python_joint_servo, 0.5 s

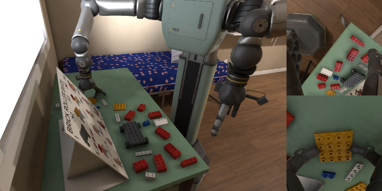R joints 91 57 -123 101 -60 -5 -51, 460 -363 6, -3 -1 -100, -100 -6 3, 54, tips 0 -36 131, 23 98 134, 0 36 132, -23 98 134. L joints 119 63 -124 134 -76 4 -23, 378 298 170, 0 0 -100, 100 -1 0, 126, tips 0 76 145, 23 -74 147, 0 -74 147, -23 -74 147. Torso joints 682. Base. Camera 928 355 530, -70 -51 -50, -62 79 5
right.servo_j([1.595, 0.999, -2.140, 1.769, -1.053, -0.083, -0.892])
right.gripper.move(0.054)
right.move_thumb(0.000, -0.036, 0.131)
right.move_index(0.023, 0.098, 0.134)
right.move_middle(0.000, 0.036, 0.132)
right.move_ring(-0.023, 0.098, 0.134)
left.servo_j([2.073, 1.105, -2.159, 2.344, -1.323, 0.068, -0.395])
left.gripper.move(0.126)
left.move_thumb(0.000, 0.076, 0.145)
left.move_index(0.023, -0.074, 0.147)
left.move_middle(0.000, -0.074, 0.147)
left.move_ring(-0.023, -0.074, 0.147)
torso.move(0.682)
base.move(0.000, 0.000, 0.000)

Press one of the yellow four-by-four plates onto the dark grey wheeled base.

right.servo_j([1.609, 1.009, -2.136, 1.786, -1.068, -0.084, -0.886])
right.gripper.move(0.038)
right.move_thumb(0.000, -0.032, 0.131)
right.move_index(0.023, 0.097, 0.134)
right.move_middle(0.000, 0.027, 0.131)
right.move_ring(-0.023, 0.097, 0.134)
left.servo_j([2.073, 1.107, -2.159, 2.345, -1.323, 0.068, -0.395])
